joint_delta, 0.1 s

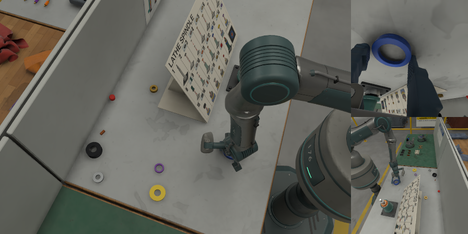R joints 3 65 124 -123 26 -148, 416 -109 17, 7 -37 -93, 100 2 7, 82. Torso joints 344. Base. Camera 591 341 1116, 0 -46 -89, -100 -2 1

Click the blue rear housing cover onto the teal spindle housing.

R500503498499500501487 B500500500
